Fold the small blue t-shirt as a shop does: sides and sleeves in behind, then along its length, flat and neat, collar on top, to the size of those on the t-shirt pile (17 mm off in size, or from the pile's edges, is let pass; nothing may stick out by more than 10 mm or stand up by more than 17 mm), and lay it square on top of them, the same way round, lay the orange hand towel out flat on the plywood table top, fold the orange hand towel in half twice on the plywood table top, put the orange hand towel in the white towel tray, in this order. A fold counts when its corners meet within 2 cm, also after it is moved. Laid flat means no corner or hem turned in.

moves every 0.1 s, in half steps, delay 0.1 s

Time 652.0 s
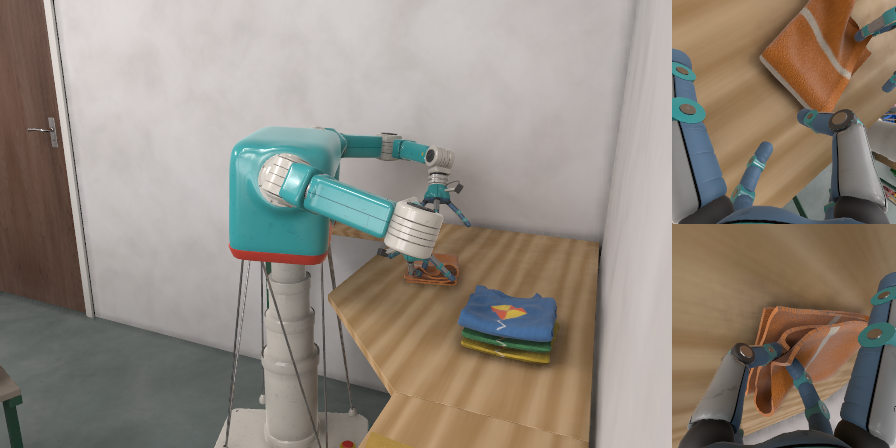C516 R558634594527585546557448563009t500489623i597500608m500511623r407500612e537578498 L575619643491590457481456412040t500527623i596500609m500474623r408500612e546572730

Rt500504500i499500500m500496500r497500497
Rt500498501m500502501
Rt500509495i499500500m500486492r501500500
Rt500521485i498500502m500472477r505500504
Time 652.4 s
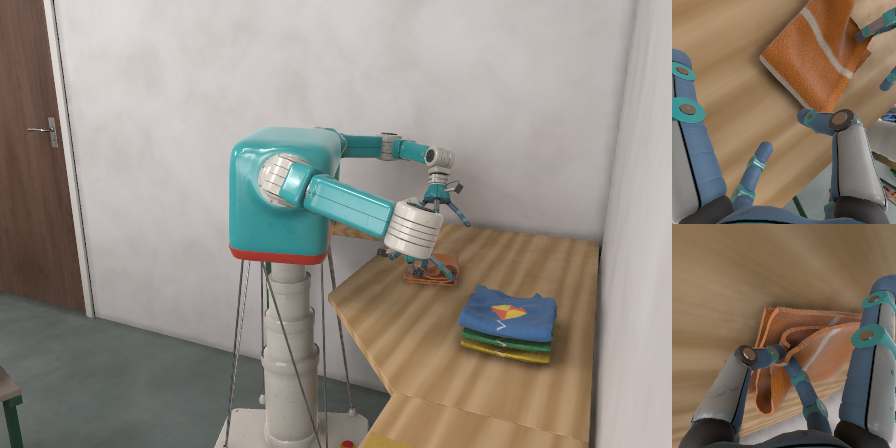C516 R558634594527585546557448563004t500491623i593500611m500508622r405500609e537578498 L575619643491590457481456412040t500527623i596500609m500474623r408500612e546572730

Rt500525482i497500503m500467471
Ri496500503r505500504
Rt500523482i495500503r505500504
Ri496500503r506500504
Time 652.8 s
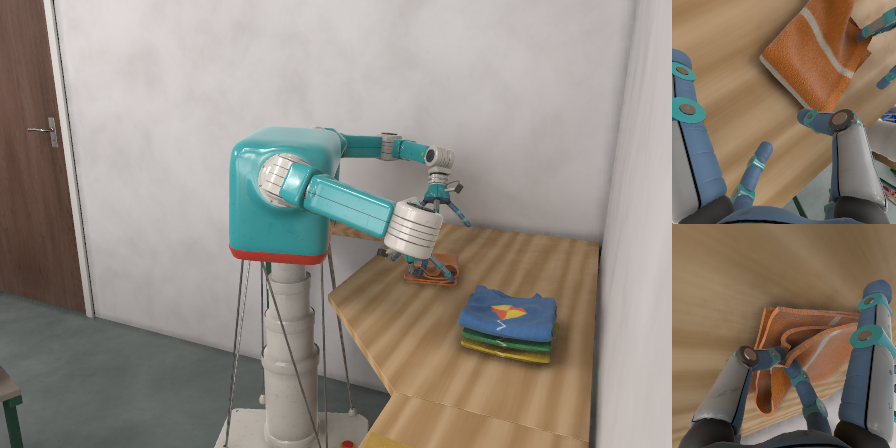C516 R558634594527585546557448563000t500494622i589500615m500507621r410500614e537578498 L575619643491590457481456412040t500527623i596500609m500474623r408500612e546572730

Ri495500503r506500504
Ri495500503r506500504
Ri497500502r506500503
Ri497500502r506500503
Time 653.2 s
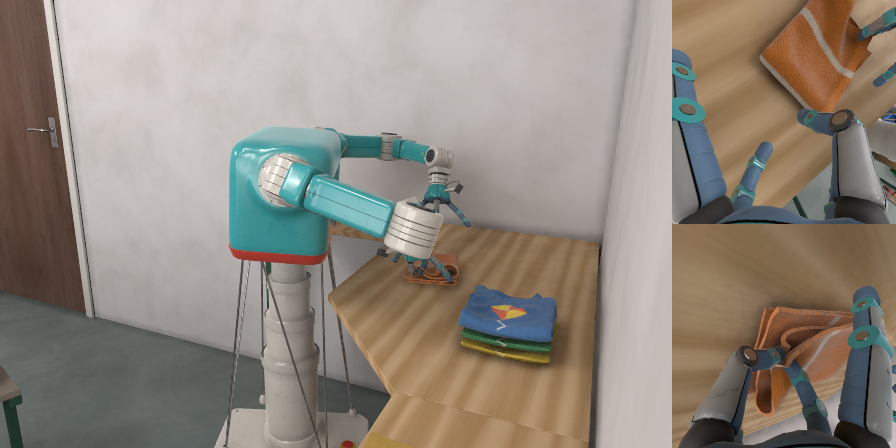C516 R558634594527585546557448563000t500493622i583500619m500507621r417500618e537578498 L575619643491590457481456412040t500527623i596500609m500474623r408500612e546572730

Ri497500502r505500503
Ri499500501r505500502
R494496500
R490496501i501500499
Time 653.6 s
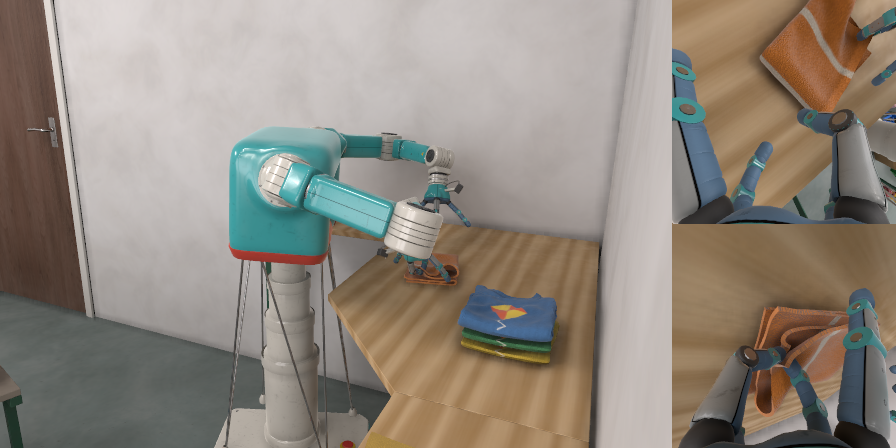C516 R558634594527585546557448563000t500493622i582500620m500507621r424500622e537578498 L575619643491590457481456412040t500527623i596500609m500474623r408500612e546572730

R486496501i503500498
R480496501
R478496501
R480498501
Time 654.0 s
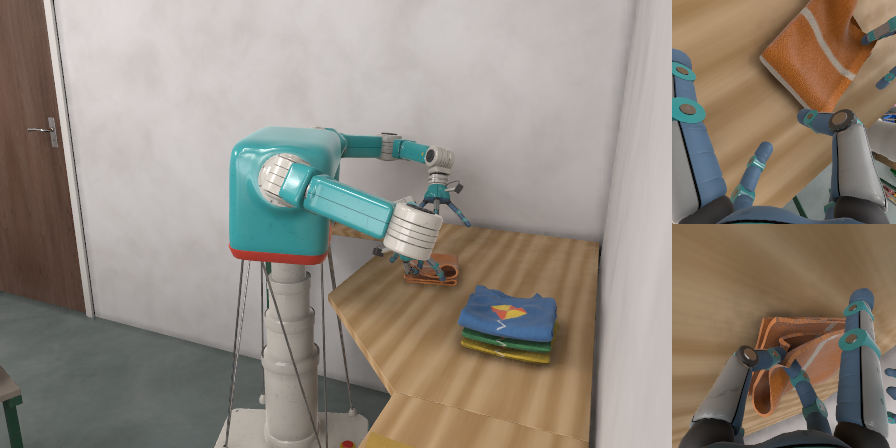C516 R555634594527585546557448563000t500493622i582500620m500507621r425500622e537578498 L575619643491590457481456412040t500527623i596500609m500474623r408500612e546572730

R484498501
R488498499
R492496500
hold
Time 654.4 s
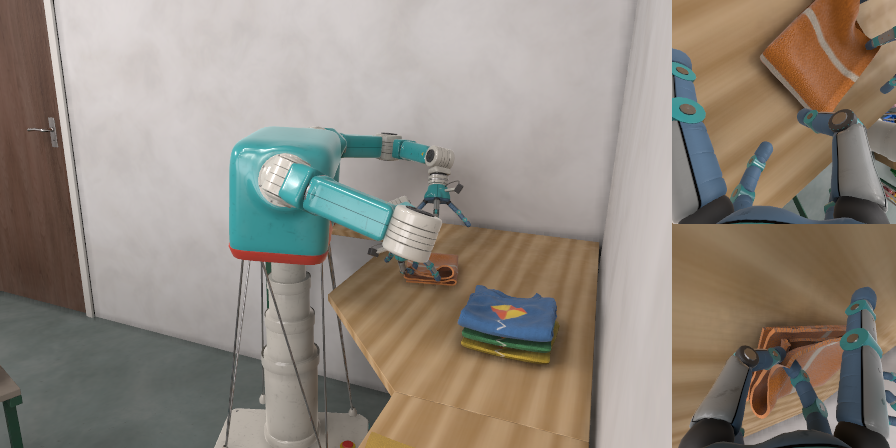C516 R552634594527585546557448563000t500493622i583500619m500507621r425500622e537580497 L575619643491590457481456412040t500527623i596500609m500474623r408500612e546572730

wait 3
Rt500521484i504500498m500470474r498500499
Rt500512492i507500495m500481487r492500496
R498496498t500499500i511500492m500499499r484500491
R496496496t500494502i508500494m500506502r485500491
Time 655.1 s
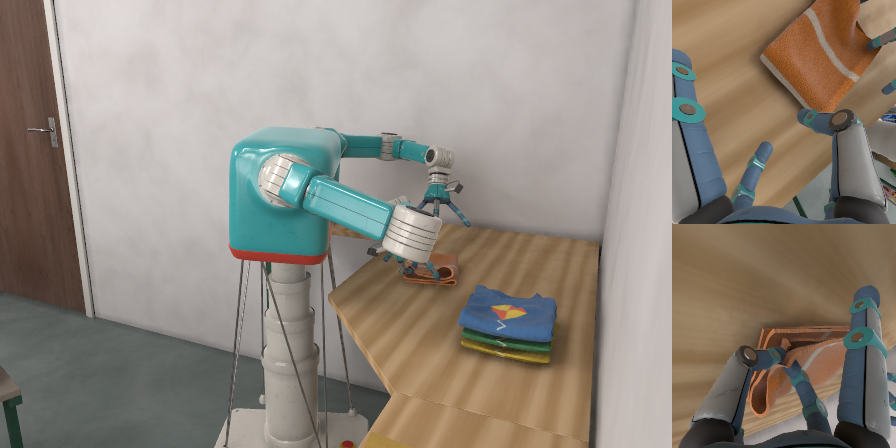C516 R552634594527585546557448563000t500493622i585500617m500507622r423500621e537579497 L575619643491590457481456412040t500527623i596500609m500474623r408500612e546572730

R496496494t500491502i506500495m500510502r489500493
R498496494t500491501i505500496m500511502r492500494
R498494494t500493500m500509500r494500495
R496494494m500504500r496500497
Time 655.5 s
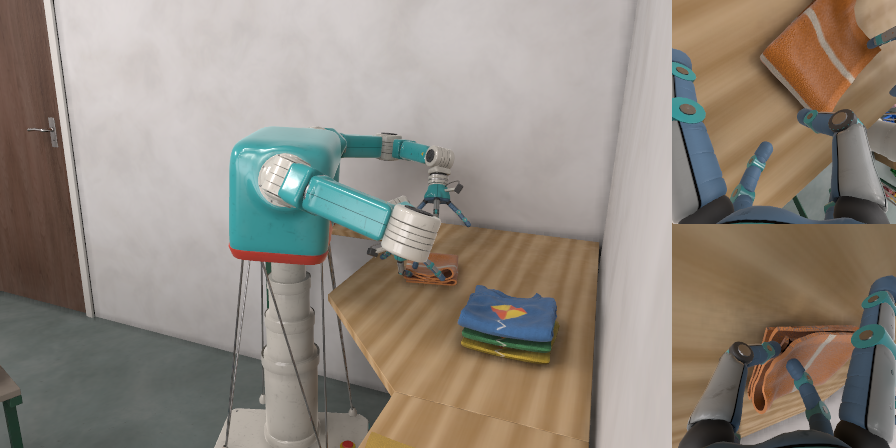C516 R551633592527585546557448563019t500484624i594500611m500516623r407500611e536579496 L575619643491590457481456412040t500527623i596500609m500474623r408500612e546572730

R494496494
R494500492
R493502486
R491502481
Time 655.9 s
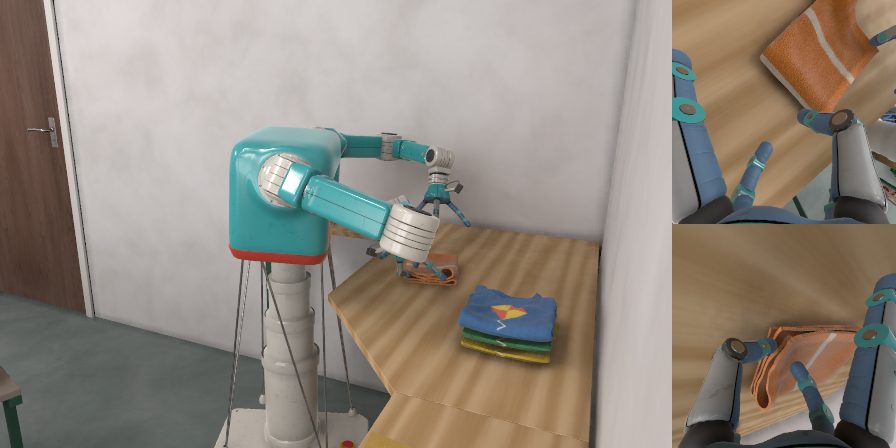C516 R551633591527585546557448563024t500481623i595500609m500519623r403500608e535578495 L575619643491590457481456412040t500527623i596500609m500474623r408500612e546572730

R491500479
R495500480
R499500480
R501498480
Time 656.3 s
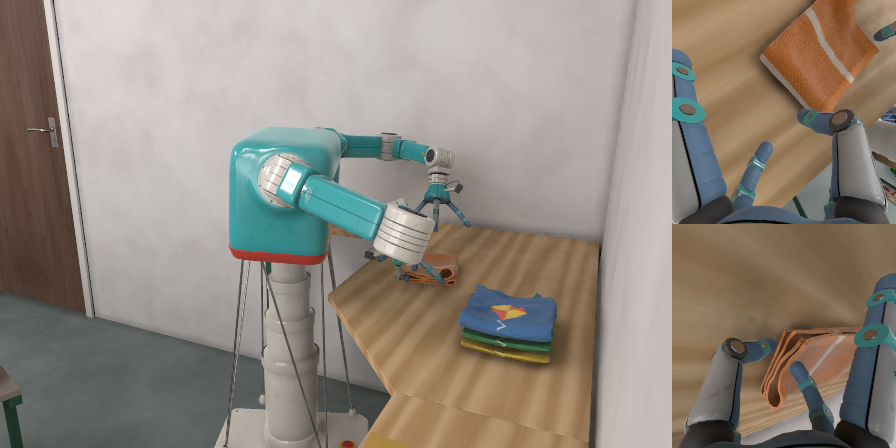C516 R550634587527585546557448563024t500481623i595500609m500519623r404500608e532578491 L575619643491590457481456412040t500527623i596500609m500474623r408500612e546572730

R505492480500496500500t500501500m500499500e491476485
R509482478498490500500
R515472481494484500500t500502499m500497499
R517468485492480500500t500506497i499500500m500491496r502500501
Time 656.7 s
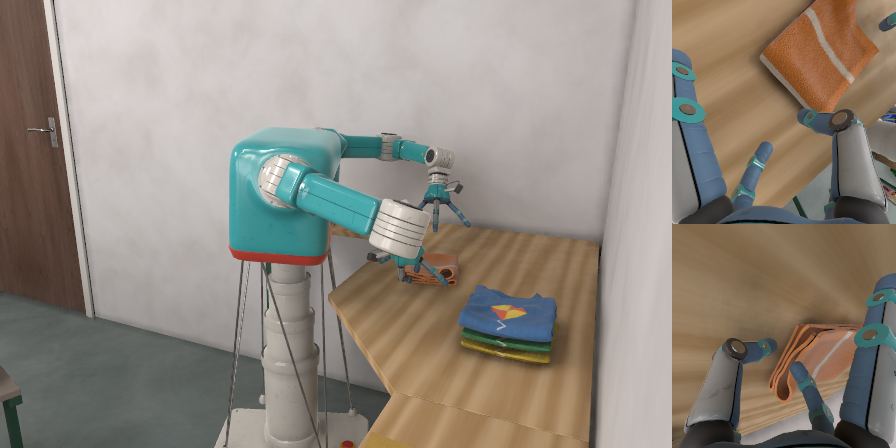C516 R551633582525585546555448566023t500482623i595500609m500518623r404500608e529573487 L575619643491590457481456412040t500527623i596500609m500474623r408500612e546572730

R519468491494478500500t500502499i501500499m500497499r501500500
R520470497494478500500t500506498i499500500m500491496r501500501
R524472503492480500500t500498501i503500497m500503501r498500499
R526476507492480500500t500504498i502500498m500493497r501500501
